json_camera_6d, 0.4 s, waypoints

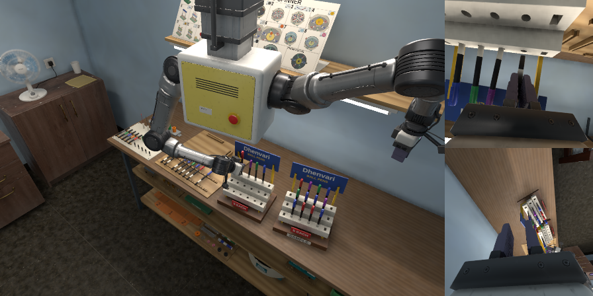R 607 23 974, 1 77 63, -74 43 -52, 24. L 93 92 1431, 57 7 82, -72 -44 54, 8. Base. Camera 1171, -1 -78 -63
{"right": {"position": [0.607, 0.023, 0.974], "rotation": [0.675, 0.464, -0.574, -0.738, 0.432, -0.518], "gripper": 0.024}, "left": {"position": [0.093, 0.092, 1.431], "rotation": [-0.395, 0.897, 0.198, -0.718, -0.436, 0.542], "gripper": 0.008}, "base": [0.000, 0.000, 0.000]}

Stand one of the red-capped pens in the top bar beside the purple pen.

{"right": {"position": [0.607, 0.023, 0.973], "rotation": [0.684, 0.459, -0.568, -0.730, 0.435, -0.527], "gripper": 0.024}, "left": {"position": [0.093, 0.094, 1.433], "rotation": [-0.396, 0.897, 0.195, -0.718, -0.435, 0.543], "gripper": 0.006}, "base": [0.000, 0.000, 0.000]}
